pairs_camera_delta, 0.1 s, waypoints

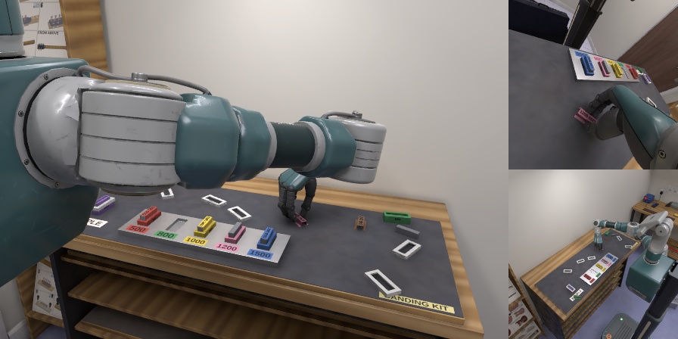R 104 108 910, -1 93 36, -88 16 -46, 12, tips 15 32 125, 24 60 126, 6 58 126, -10 40 66, -21 39 60. Base. Camera 456, 1 -93 -36

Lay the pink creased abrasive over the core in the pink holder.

position x=-9 y=-42 z=-22 grip=-12 thumb thumb_x=+0 thumb_y=+9 thumb_z=-2 index index_x=+0 index_y=-3 index_z=-1 middle middle_x=+0 middle_y=-4 middle_z=-1 ring ring_x=+0 ring_y=+0 ring_z=-5 little little_x=+1 little_y=+0 little_z=-5 | base forward=+0 left=+0 turn_left=+0.0
